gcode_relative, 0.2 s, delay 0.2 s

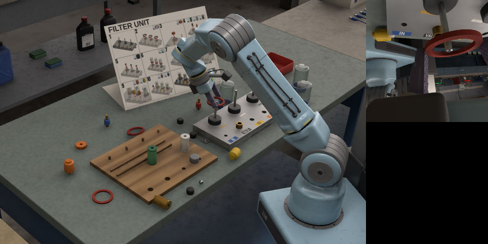R 216 -427 968, -43 24 -87, -49 -87 0, 58. Base. Camera 802 1040 1918, -26 -80 -55, -96 29 4

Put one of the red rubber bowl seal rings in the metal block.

G91 G1 X-0.5 Y0.5 Z-5.9 A0.2 B0.0 C0.0 S48.0
